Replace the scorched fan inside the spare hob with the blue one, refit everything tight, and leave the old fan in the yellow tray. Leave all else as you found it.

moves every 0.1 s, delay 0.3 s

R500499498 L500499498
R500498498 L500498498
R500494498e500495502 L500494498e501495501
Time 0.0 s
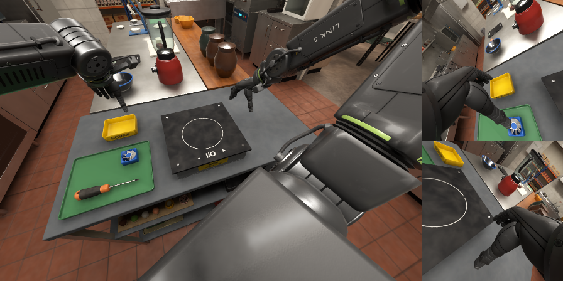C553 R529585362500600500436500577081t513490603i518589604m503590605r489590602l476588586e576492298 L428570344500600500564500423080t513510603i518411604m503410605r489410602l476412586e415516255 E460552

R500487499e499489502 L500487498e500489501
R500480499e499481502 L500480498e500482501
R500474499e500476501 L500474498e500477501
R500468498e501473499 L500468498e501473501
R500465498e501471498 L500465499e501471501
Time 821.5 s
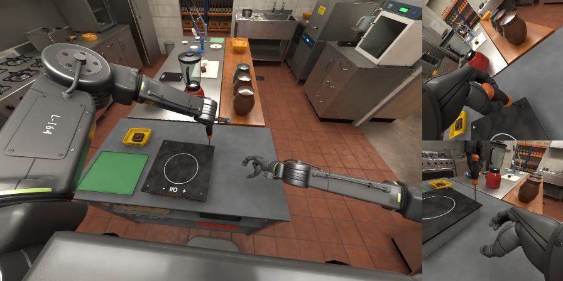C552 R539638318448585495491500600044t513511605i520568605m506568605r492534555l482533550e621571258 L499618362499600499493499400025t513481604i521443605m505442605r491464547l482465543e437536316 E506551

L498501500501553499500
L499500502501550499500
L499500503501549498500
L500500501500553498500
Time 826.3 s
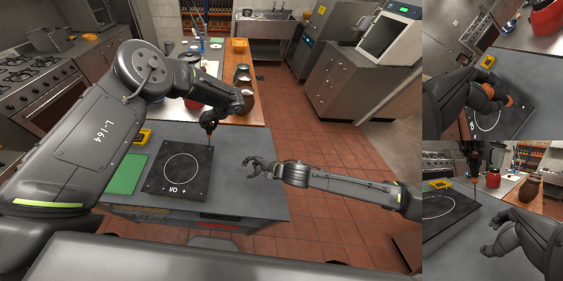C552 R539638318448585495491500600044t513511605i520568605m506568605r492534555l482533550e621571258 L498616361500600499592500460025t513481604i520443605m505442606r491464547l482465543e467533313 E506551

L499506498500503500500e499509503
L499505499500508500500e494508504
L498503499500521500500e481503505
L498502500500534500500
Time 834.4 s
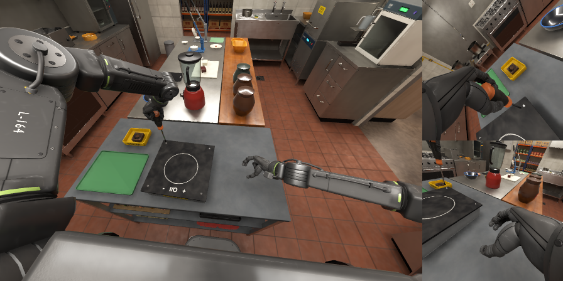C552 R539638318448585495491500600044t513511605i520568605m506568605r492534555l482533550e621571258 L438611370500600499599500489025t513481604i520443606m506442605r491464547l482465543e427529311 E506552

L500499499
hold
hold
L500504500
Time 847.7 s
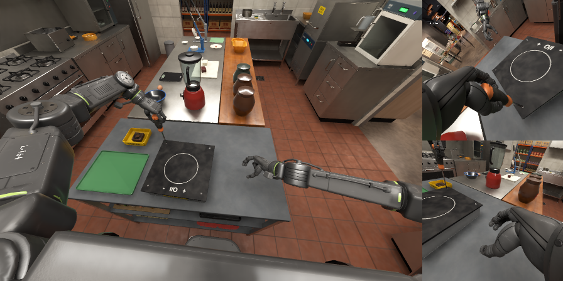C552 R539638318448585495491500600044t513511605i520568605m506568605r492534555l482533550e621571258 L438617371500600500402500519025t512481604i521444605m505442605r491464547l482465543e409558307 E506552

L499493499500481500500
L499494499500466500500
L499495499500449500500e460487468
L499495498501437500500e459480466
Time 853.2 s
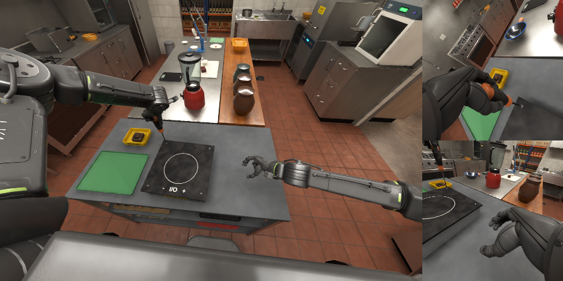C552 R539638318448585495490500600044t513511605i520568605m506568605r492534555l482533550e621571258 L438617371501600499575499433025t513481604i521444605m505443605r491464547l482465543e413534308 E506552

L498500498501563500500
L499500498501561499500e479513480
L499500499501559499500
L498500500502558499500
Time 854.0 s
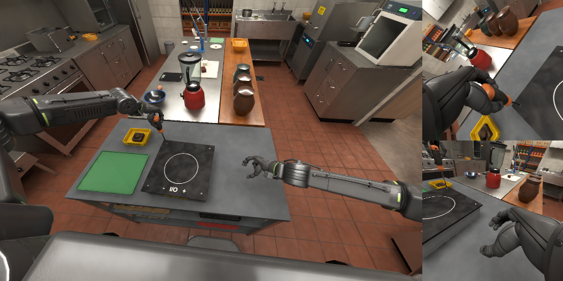C552 R539638319448585495491500600044t513511605i520568605m506568605r492534555l482533550e621571259 L437618371498600497452497412025t513481604i521444605m505443605r491464547l482465543e390547292 E506551

L502500499501563497500
L503500498500560497500
L502500497500554498500e546510535
L502500497500541498500
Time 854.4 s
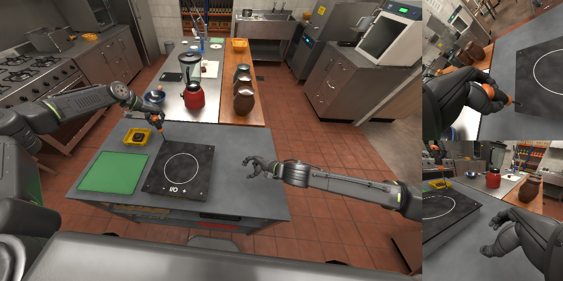C552 R539638318448585495491500600044t513511605i520568605m506568605r492534555l482533550e621571258 L437618371497600499409497459025t514481604i521444605m505443605r491464547l482465543e393554295 E506552

hold
hold
hold
hold
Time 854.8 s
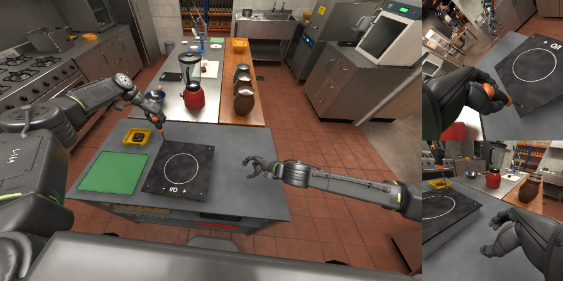C552 R539638318448585495491500600044t513511605i520568605m506568605r492534555l482533550e621571258 L437618371499600500401499513025t514481604i521444605m505443605r491464547l482465543e405558304 E506551

hold
L500499499
L501496499500499500500
L501492499500496500500
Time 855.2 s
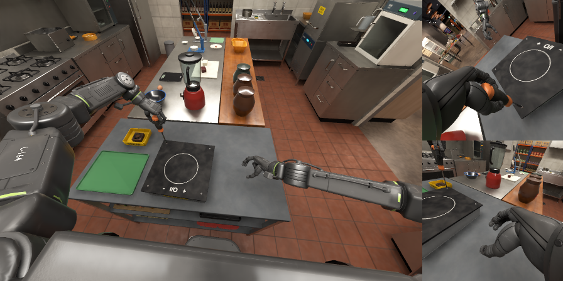C552 R539638318448585495491500600044t513511605i520568605m506568605r492534555l482533550e621571258 L437618371500600500402500519025t514481604i521444605m505443605r491464547l482465543e408559306 E506552

L500492498500486500500
L500494498500474500500e476491485
L499497498500457500500e464488473
L499498498500442500500
L499498498500434500500
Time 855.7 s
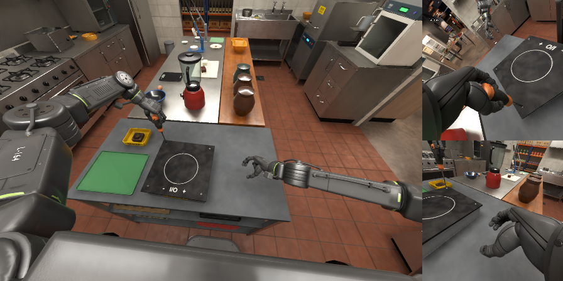C552 R539638318448585495491500600044t513511605i520568605m506568605r492534555l482533550e621571258 L437616371499600500401499514025t514481604i521444605m505442605r491464547l482465543e406558305 E506551

L500498498501432499500e473472472
L502497498502435498500
L503498497502440498500e492477490
L504498497502443498500e495494494
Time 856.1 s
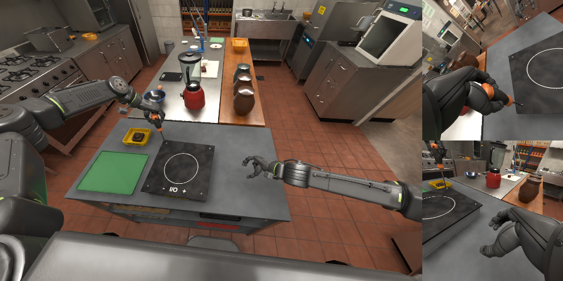C552 R539638318448585495490500600044t513511605i520568605m506568605r492534555l482533550e622571258 L437616371497600498408497460025t514481604i521444605m505442605r491464547l482465543e395553296 E506552

L503498498502439498500e500507501
L501497501503432499500
L500496502503427500500
L500496503503425500500e531501531
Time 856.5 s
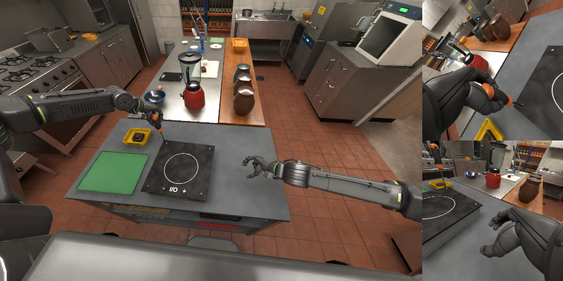C552 R539638318448585495491500600044t513511605i520568605m506568605r492534555l482533550e621571258 L437616371498600497455497411025t514481604i521444605m505442605r491464547l482465543e390546291 E506552

L500497502503425501500e542491537
L500498500502425502500e554480541
L500498499500425502500e566469541
L499497499500427502500e577464539
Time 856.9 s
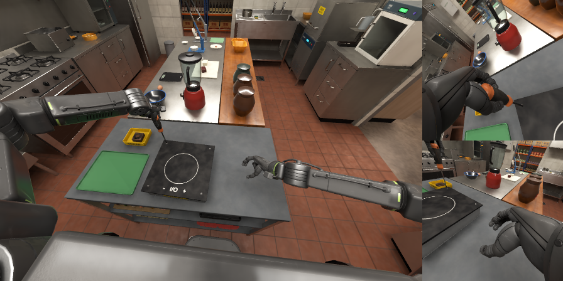C552 R539638318448585495491500600044t513511605i520568605m506568605r492534555l482533550e622571258 L438616371501600497528497404025t514481604i521444605m505442605r491464547l482465543e394548296 E506552

L499495499500437502500e574468531
L499494499501450503500e563477521
L499495500501469502500e542487512
hold
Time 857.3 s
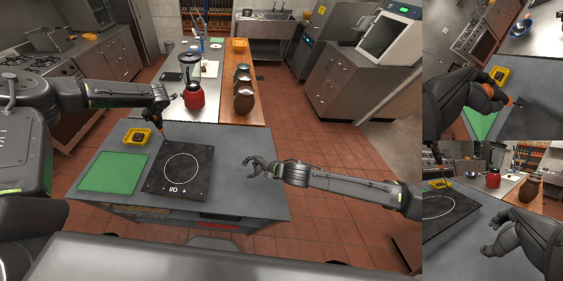C552 R539638318448585495491500600044t513511605i520568605m506568605r492534555l482533550e621571258 L437617371503600499589497455025t514481604i521444605m505442605r491464547l482465543e412540308 E506552

hold
L499498499500498500500
hold
Lt500480495
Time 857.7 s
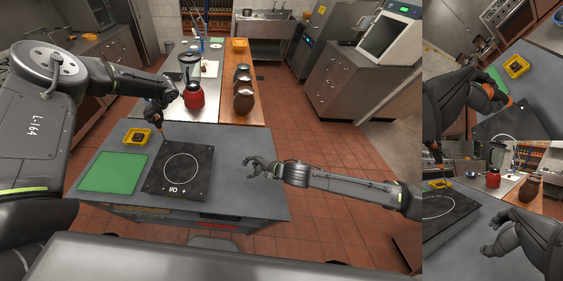C552 R539638318448585495491500600044t513511605i520568605m506568605r492534555l482533550e621571258 L437616371501600501600499496025t514481604i521444605m505442605r491464547l482465543e427534313 E506552

L500499498
L502499496499499500500
L503500494499499501500
L503501495
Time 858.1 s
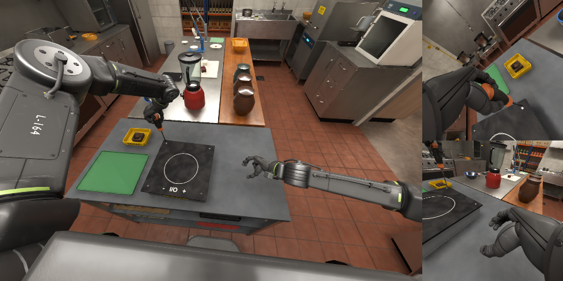C552 R539638318448585495491500600044t513511605i520568605m506568605r492534555l482533550e621571258 L437615371501600501600499498025t514481604i521444605m505442605r491464547l482465543e428533313 E506552

L502502496
L501503498
L500504499500501500500
L500504499500505500500
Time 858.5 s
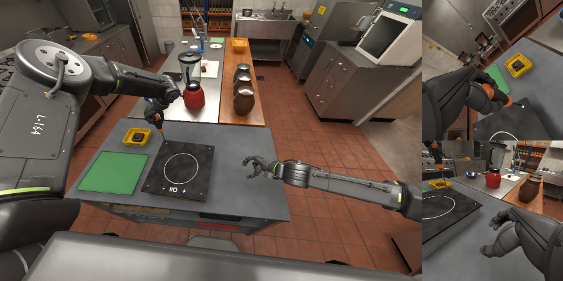C552 R539638318448585495491500600044t513511605i520568605m506568605r492534555l482533550e621571258 L438616370500600500600500499025t513481604i521444605m505442605r491464547l482465543e428533313 E506551

L499503499500511500500e499497499
L499502499500522499500
L498501499500533499500
L498501500500545499500e466496487
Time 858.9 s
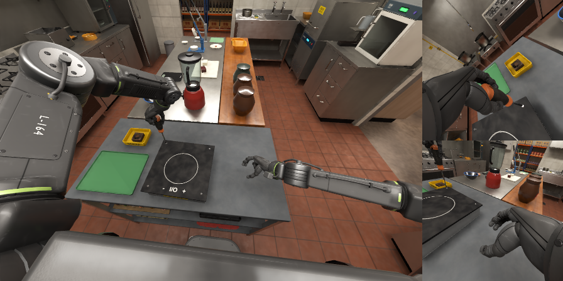C552 R539638318448585495491500600044t513511605i520568605m506568605r492534555l482533550e621571258 L438617370500600499600500498025t513481604i521444605m505442605r491464547l482465543e429534313 E506552

L498501500500554500500t502480494i498509498e449508481
L498501500500559500500e438520475
L499501500501561499500e434529469
L499500499501562499500e437535465
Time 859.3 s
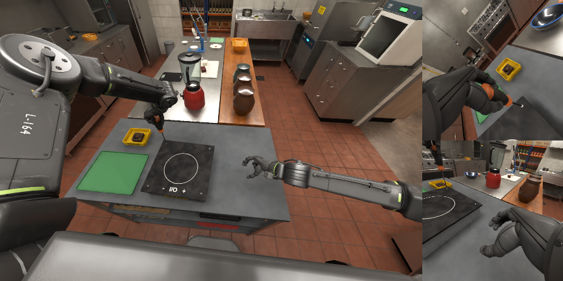C552 R539638318448585495491500600044t513511605i520568605m506568605r492534555l482533550e621571258 L438617371500600499594500467025t513481604i521444605m505442605r491464547l482465543e423531311 E506551

L498500499501562499500e444536463
L497500499501562500500
L497500499501562500500
L498500499501561500500
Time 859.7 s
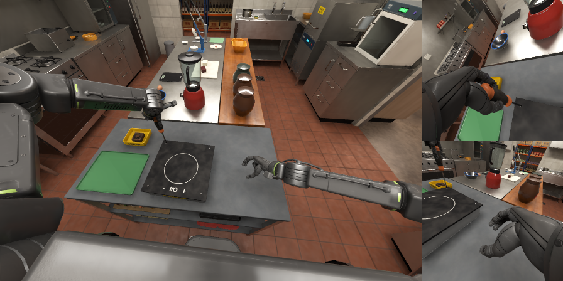C552 R539638318448585495491500600044t513511605i520568605m506568605r492534555l482533550e621571258 L438618371500600498554499416025t513481604i520443605m505442605r491464547l482465543e404538303 E506552

L498500499501559499500
L498500501502556499500e492517493
L498500502502554498500
L497500501501555498500
